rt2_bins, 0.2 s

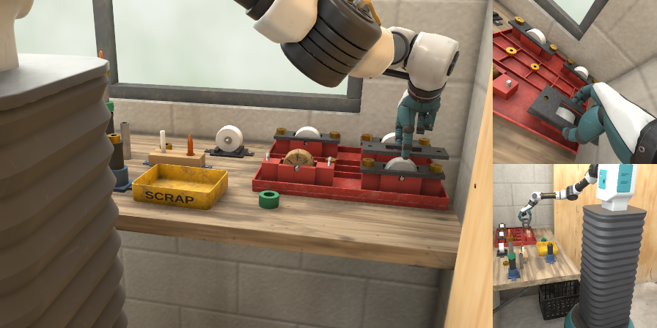R 435 -636 111, 0 1 -100, 100 -9 0, 53, tips 15 11 124, 23 79 125, 6 79 125, -10 43 56, -22 42 51. Base. Camera -542 -436 406, 93 12 -34, 13 -99 1

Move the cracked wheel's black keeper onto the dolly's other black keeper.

0 130 128 125 127 126 128 155 128 128 128 128 128 128 128 128 128 128 128 128 128 128 128 128 128 128
